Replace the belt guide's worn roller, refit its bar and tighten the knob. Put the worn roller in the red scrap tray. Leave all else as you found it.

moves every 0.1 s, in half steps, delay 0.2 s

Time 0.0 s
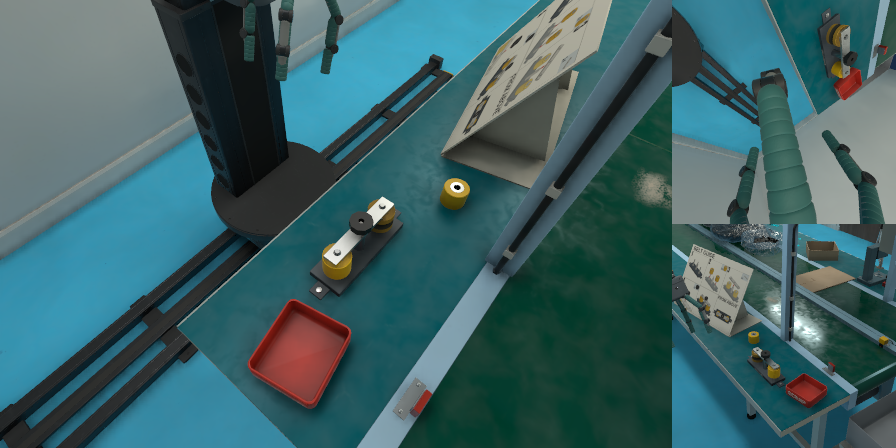C555 R480593388485590459587492451128e456481430

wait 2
R501500498500504500500
R502500494499508497500
R505500489499512494500
R506500485499518494500
R508502481499522494500
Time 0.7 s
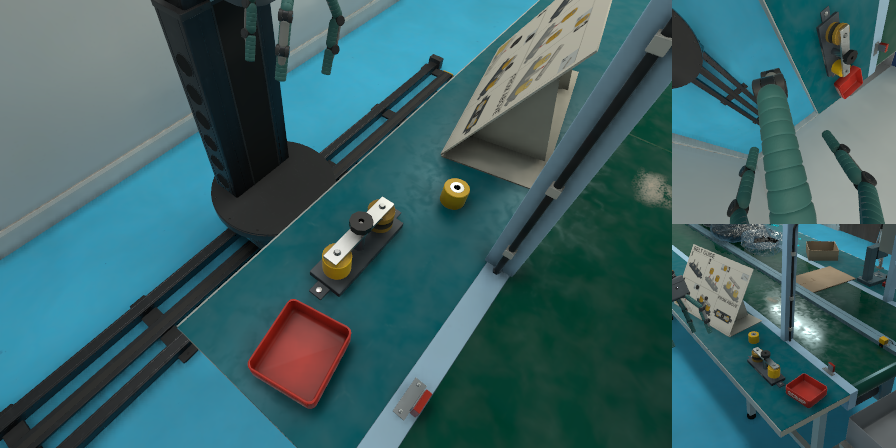C555 R481593387485590460585491447128e456481429

R510502478498528492500e520502477
R512502475498532489500e522500474
R516502470496536488500e521502476
R514502468496540488500e526506472
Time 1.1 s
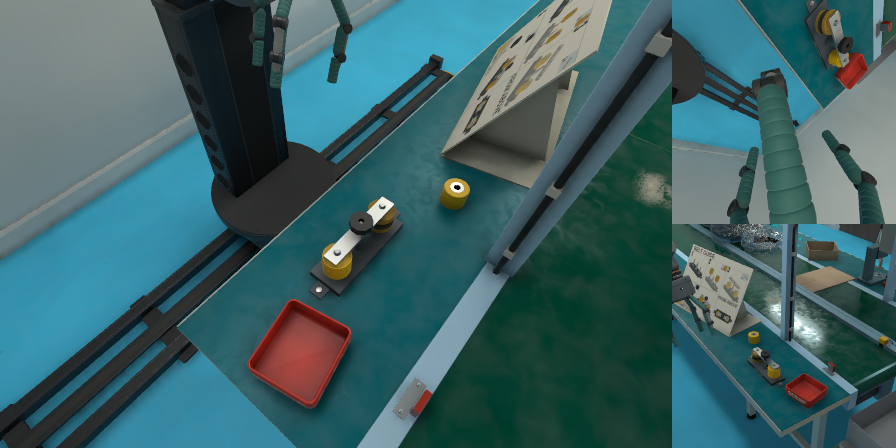C555 R483593382483591462572486432128e460482425

R518502466495546487500e530506470
R520502463495550487500e533510469
R520502460495552487500e532510466
R520504460494556484500e531506465
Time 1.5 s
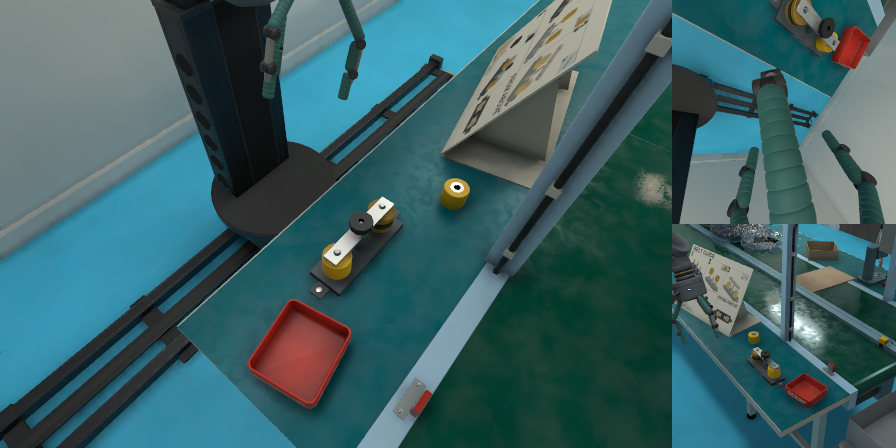C555 R486594375479592466544478413128e467483418

R522504460492558483500e534508465
R525504459492560483500e536508464
R525506459492564483500e537510463
R525506459491566484500e537512463
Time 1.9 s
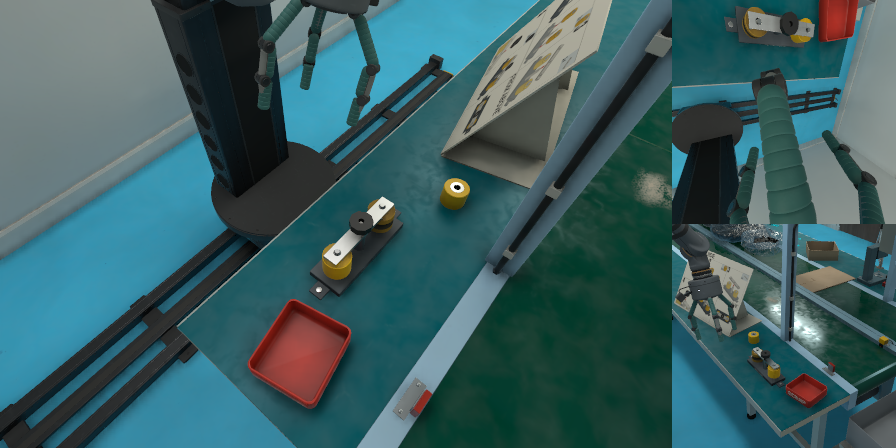C555 R490594367477593472506472404128e472485412

R525506459491568484500e536512464
R525506459491568484500e535510466
R524506461491570484500e532512466
R525506464491572484500e531512468
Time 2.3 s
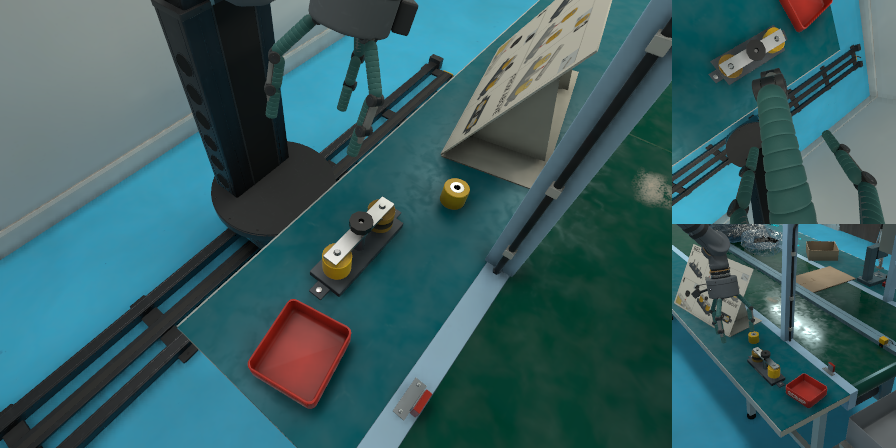C555 R497596357476595480448470420128e483488401

R524506465491570484500e532512471
R522506467490570486500e530512474
R521506469492570487500e527512475
R519508472492570487500e526512476
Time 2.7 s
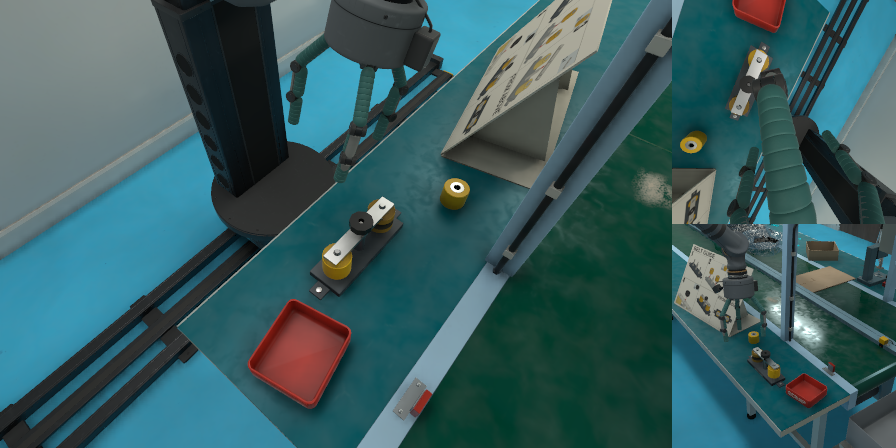C555 R502597349478597488411475462128e489491394

R518508474492568487500e521512480
R516506477493566488500e518514483
R513504477493564488500e516514487
R512504479495562489500e514512490
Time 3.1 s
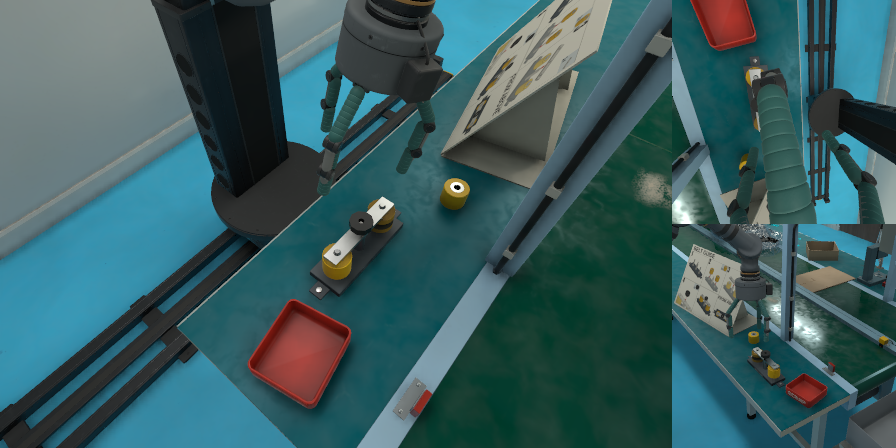C555 R507599343483598494402484515128e494494389

R510506482495558489500e512512489
R508506484496556492500e509510494
R506504487496552492500e508512496
R503502488496548492500e506510499
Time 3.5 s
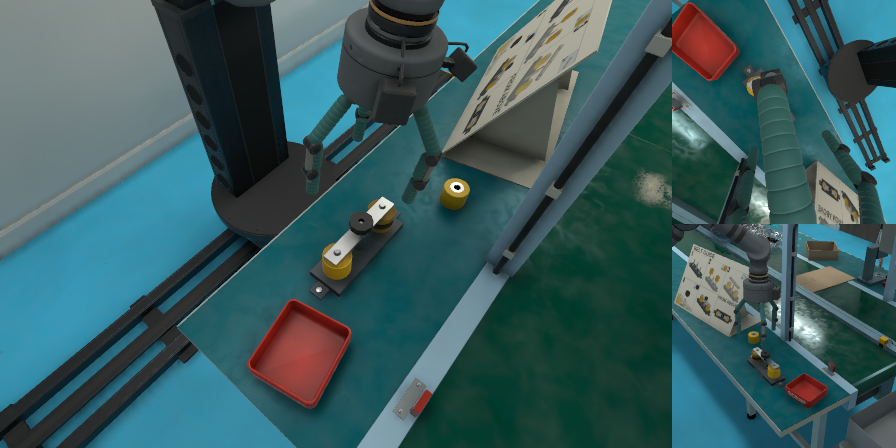C555 R509600339489599498419492559128e497497386

R501502491497546493500e504510498
R501504491497542493500e503508499
R501504491497536493500e502508501
R499502494499532494500e502508501
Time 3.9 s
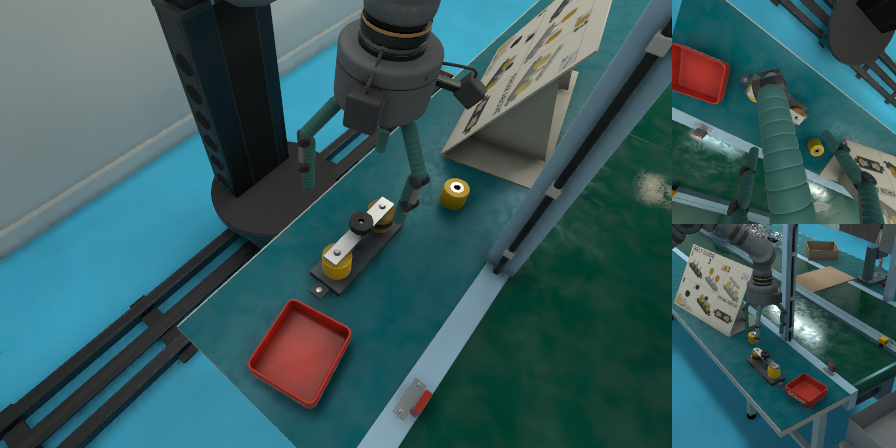C555 R510601337494600500443497582128e498499386

R499500494501528496500
R498500496499522497500
R498502496499518497500e501506503
R498502499499514497500
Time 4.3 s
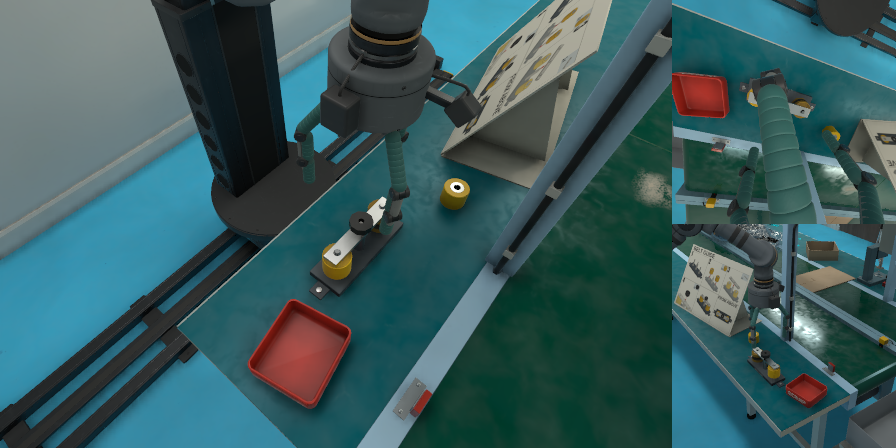C555 R510601335498600500468499595128e498501385

R500500500498508499500
hold
R500500500500500500500
hold
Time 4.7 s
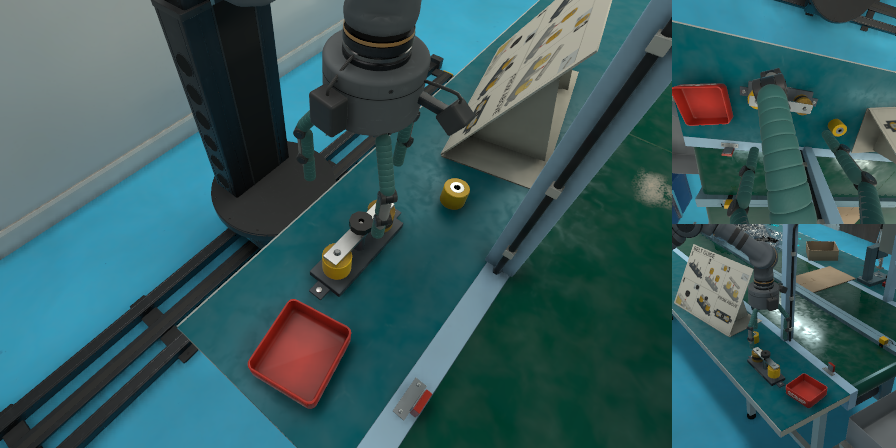C555 R510601335500600500477500597128e498501386

hold
hold
R500504500500500500494
R500508500500500500481
R500512500
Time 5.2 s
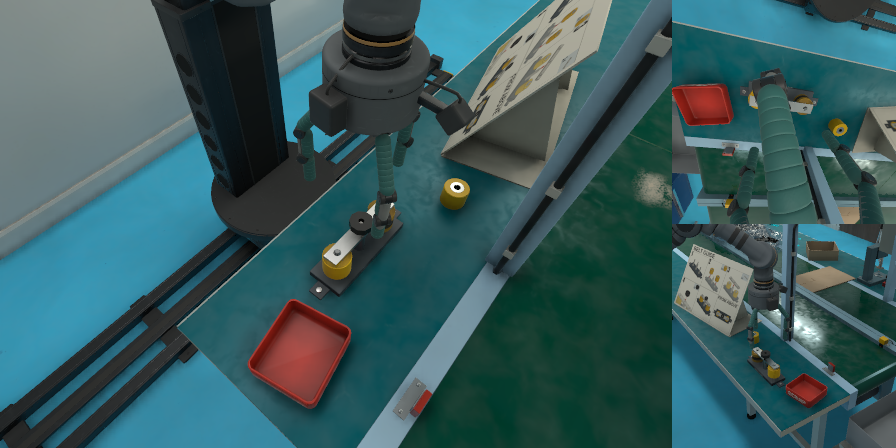C555 R510601335500600500477500597128e498501386

R500514500500500500472
R500516500
R500518500500500500475
R500518500
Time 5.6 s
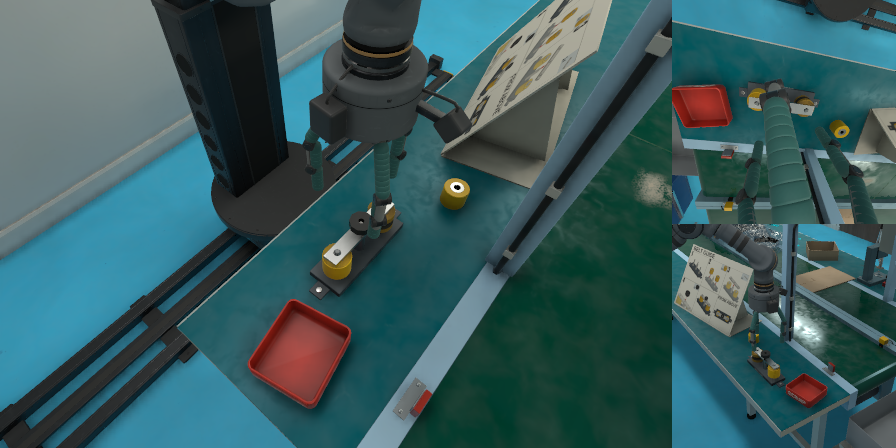C555 R510605335500600500477500597098e498503385

R500516500500500500481
R500516500
R500514500500500500488
R500510500
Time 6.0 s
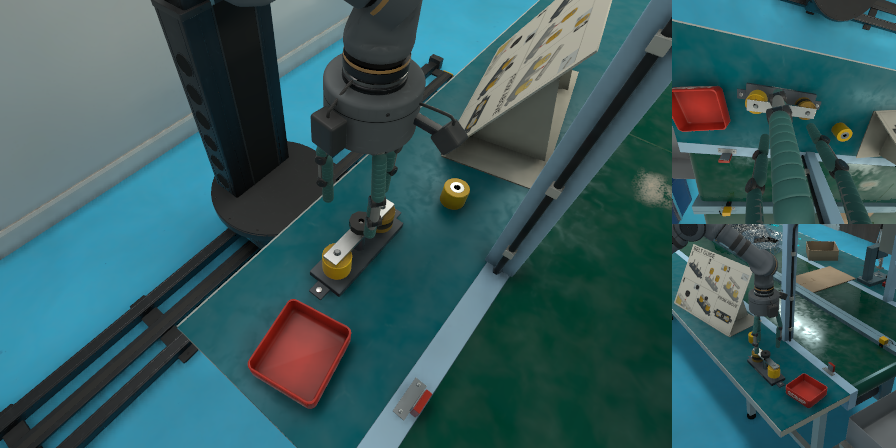C555 R510608335500600500477500597075e498504384

R500506500
hold
hold
hold
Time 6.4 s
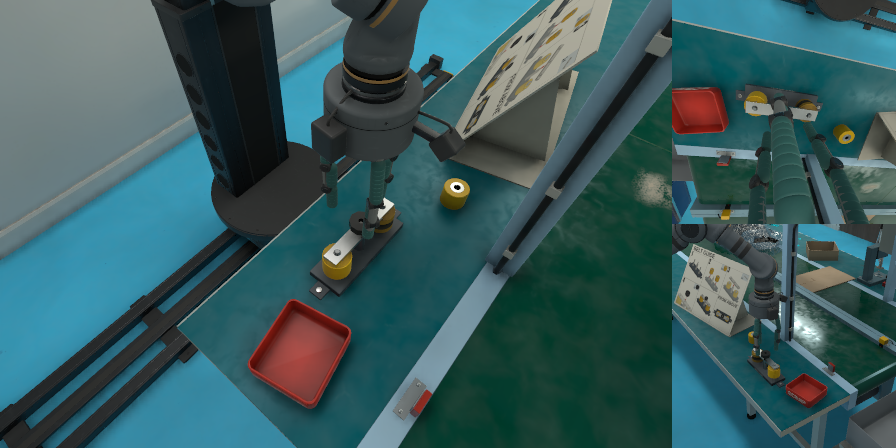C555 R510610335500600500477500597066e498505383

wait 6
R502510497500500500496
R505518496500500500486
R504520498
R503518499500500500481
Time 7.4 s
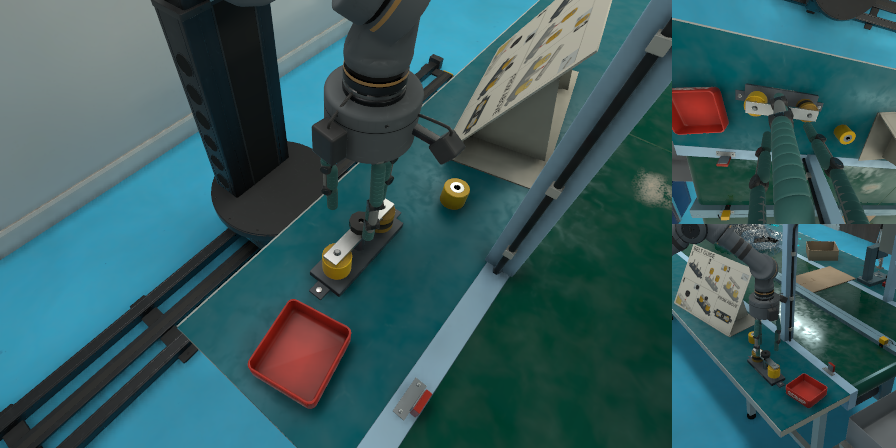C555 R510612334500600500477500597066e499507382

R502518501
R500518500498500499482
R500516500
R500512500500500500500
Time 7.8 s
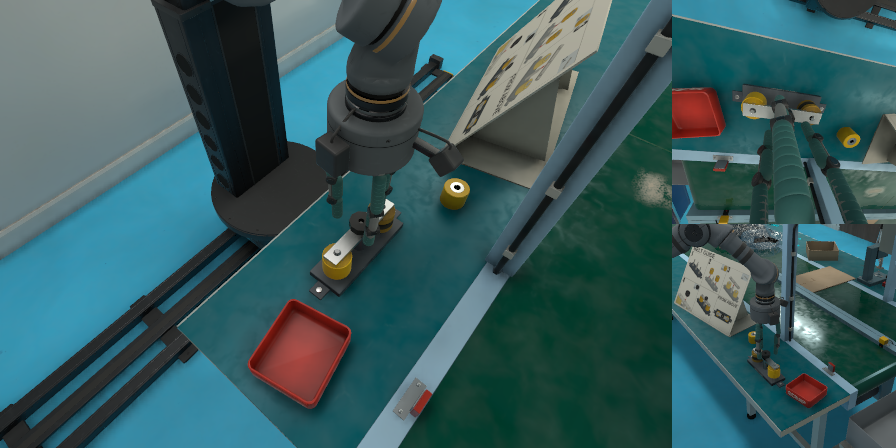C555 R511616334500600500477500597050e499509381

hold
R500504500
R500502500500500500480
hold
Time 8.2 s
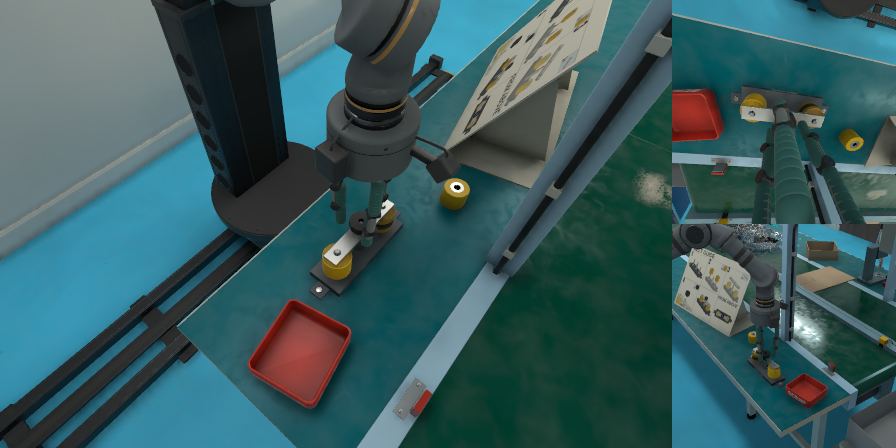C555 R511618334500600500477500597046e499510381

hold
hold
hold
hold
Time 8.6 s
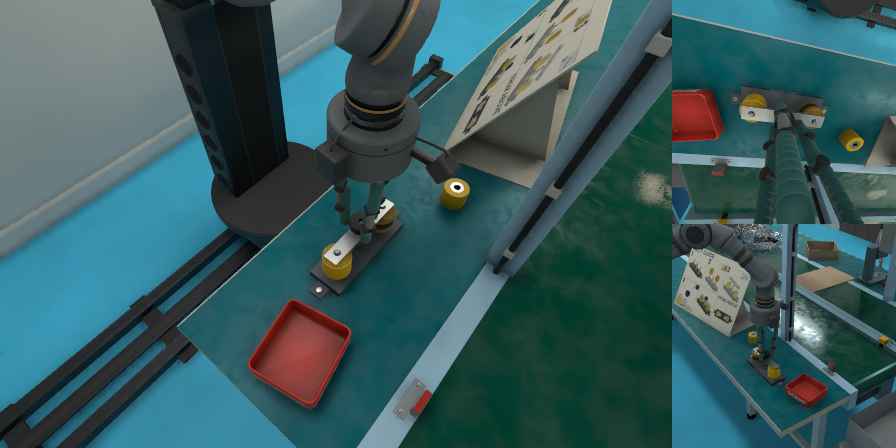C555 R511618334500600500477500597033e500510381

hold
R500500500500500500490
hold
hold
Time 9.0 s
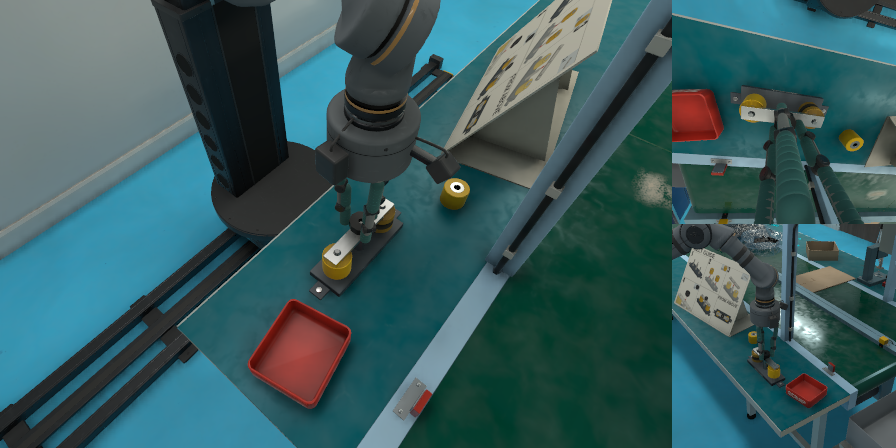C555 R511618334500600500477500597033e500510381

hold
hold
R500500500500458500500
R500500500500414500500
R500500500500398500500
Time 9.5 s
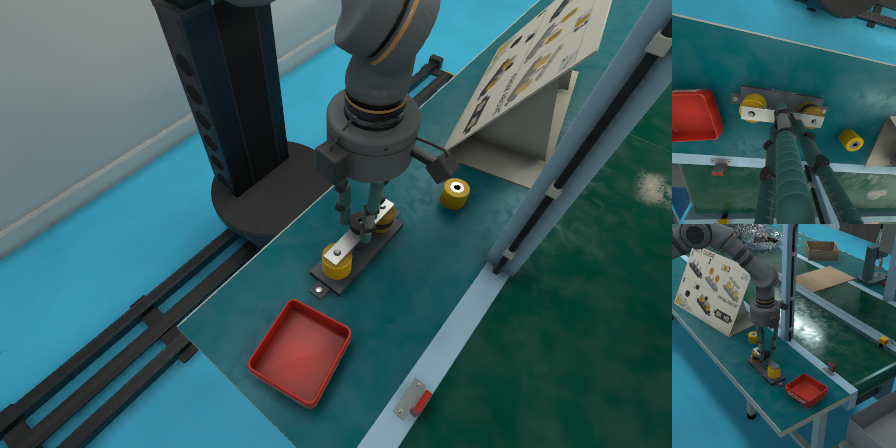C555 R511618334500600500473500596032e499510380

R500500500500400500500
R500500500500400500500
R500500500500398500500
R500498500500398500500
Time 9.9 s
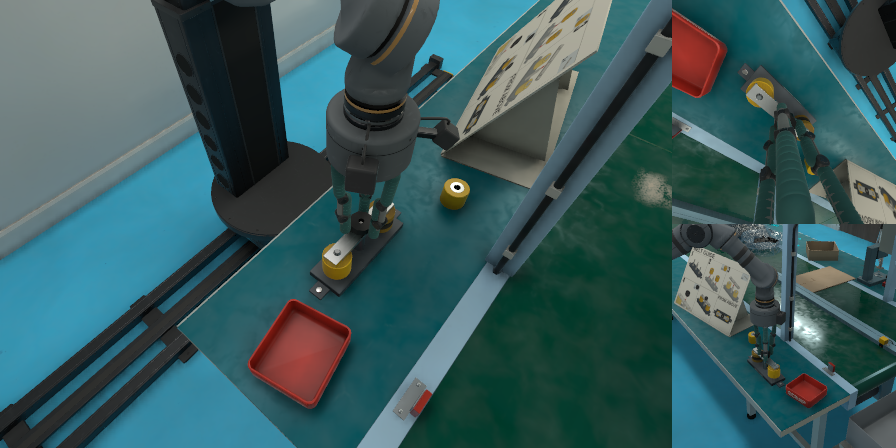C555 R511618334500600500414500551032e498508379

R500498500500400500500
R502498501500400500500
R502498501500400500500
R502498501500400500500
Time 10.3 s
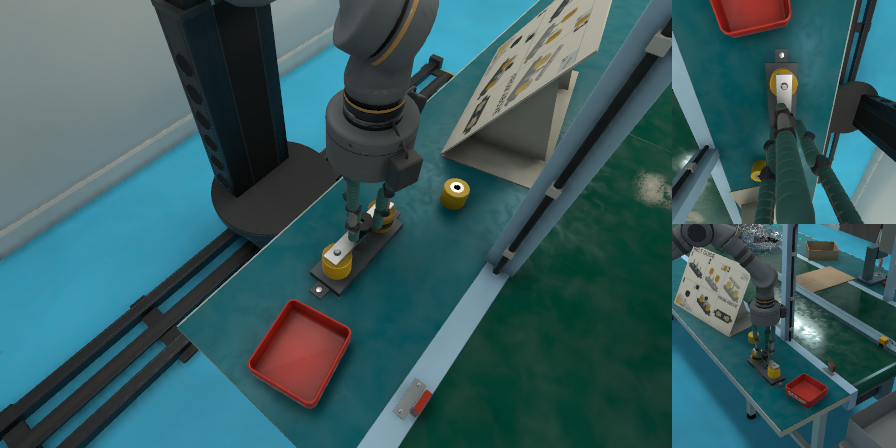C555 R511618334500600500403500477032e497507378

R502498501499398502500
R500498500499398502500
R500498500500400500500
R500498500502400501500
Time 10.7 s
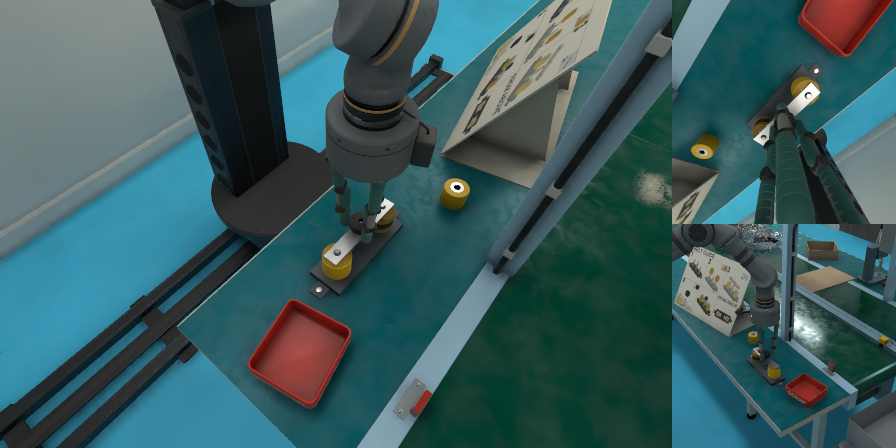C555 R511618334500600500447500415032e495506377

R502498501499398502500
R502498501499398502500
R500498500501398503500
R500498500499400502500
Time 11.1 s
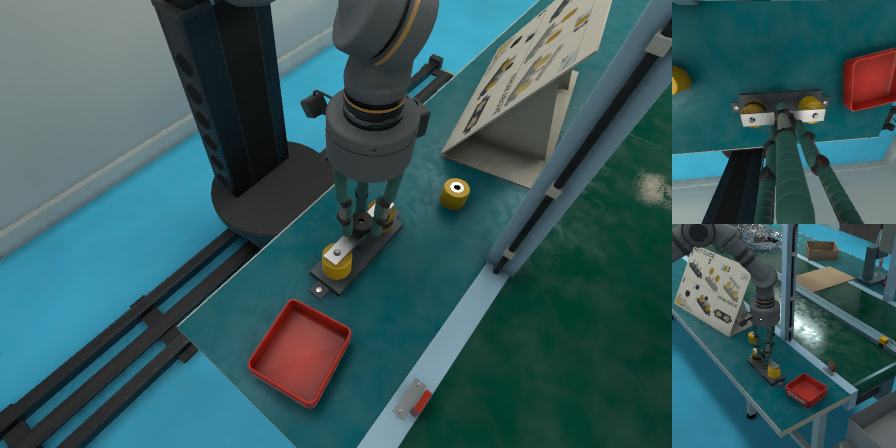C555 R511618334501600500521500402032e493506376

R500498500499406502500
R500498500499442502500
R500498500499480502500
hold
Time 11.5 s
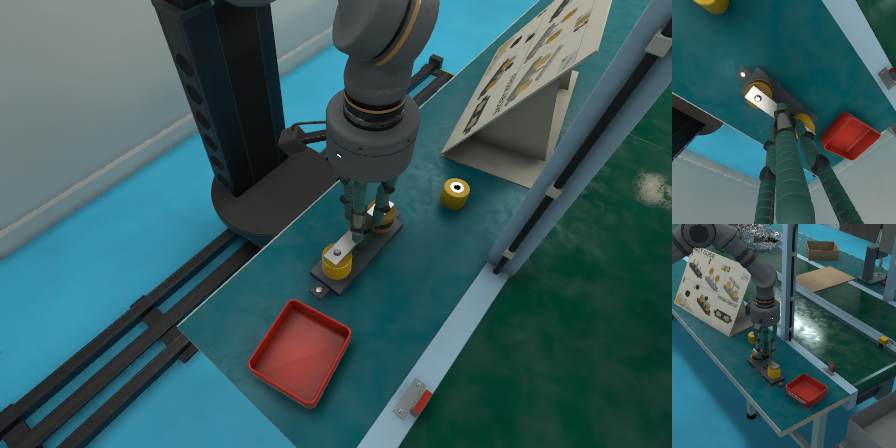C555 R511618334501600500579500439032e492506376

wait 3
R500496500
hold
hold
R500496500499504502511
R500498500499516502500
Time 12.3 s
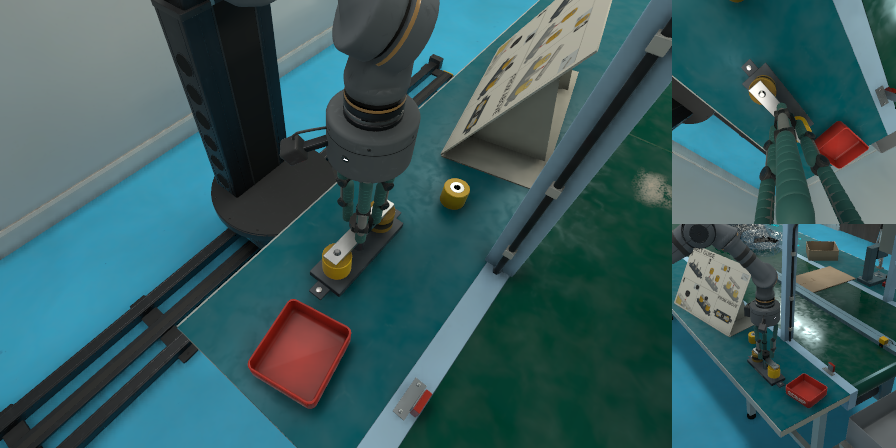C555 R511618334501600500582500442032e492506376

R500500500499552502500
R500502500500588500500
R500500500500604500500
R500500500500608500500
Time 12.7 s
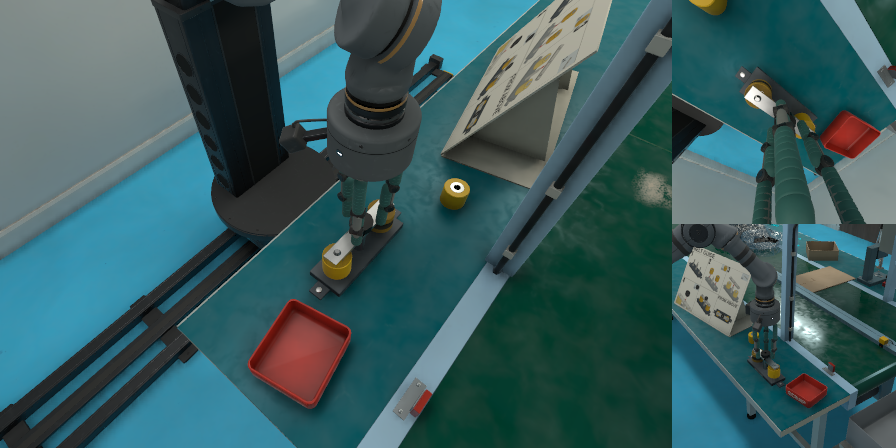C555 R511617334500600500554500416043e493506376

R500500500500608500500
R499500502500606500500
R499500502500606500500
R500500500500608500500
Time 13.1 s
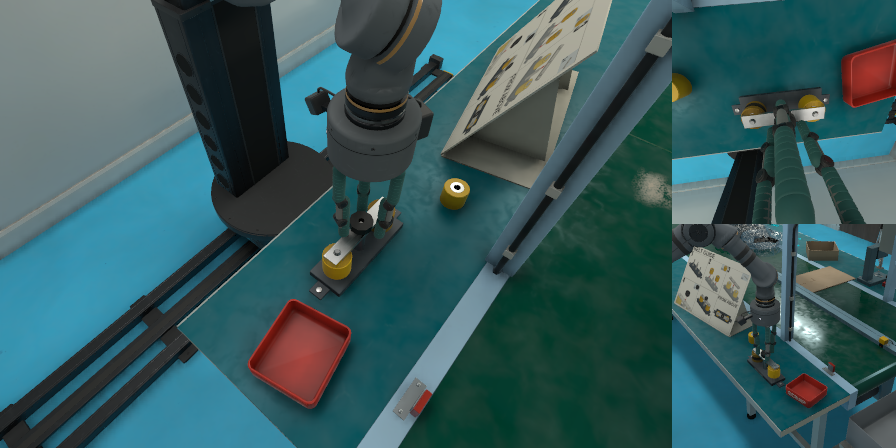C555 R511617334500600500485500401043e494506376

R500500500500608500500
R500500500500608500500
R500500500500606500500
R500500500500606500500
